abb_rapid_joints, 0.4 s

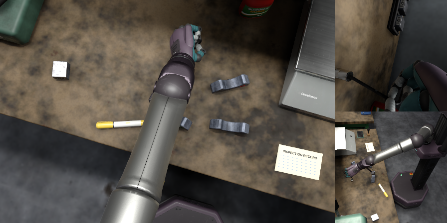R joints -48 71 -45 67 46 4 -63, 770 217 99, 53 -56 -64, 69 72 -7, 0, tips 19 37 107, 19 52 108, 7 45 63, -10 43 57, -22 42 51. Torso joints 790. Camera 472 223 864, 12 3 -99, 28 -96 1
MoveAbsJ [-47.8,70.7,-45.1,67.1,46.0,4.2,-62.7], vmax, fine, tool0;
g_MoveTo 0.0;
Set_thumb [18.5,37.4,106.5];
Set_index [19.1,51.8,108.3];
Set_middle [6.6,45.0,63.1];
Set_ring [-9.8,43.4,56.5];
Set_little [-21.8,41.7,51.4];
Set_torso [790.1];

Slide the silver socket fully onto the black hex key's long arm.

MoveAbsJ [-46.9,72.1,-44.8,65.7,46.0,4.0,-62.4], vmax, fine, tool0;
g_MoveTo 0.3;
Set_thumb [19.4,46.3,101.5];
Set_index [20.9,43.3,102.9];
Set_middle [6.6,45.1,63.0];
Set_ring [-9.9,43.1,56.6];
Set_little [-21.6,41.2,51.9];
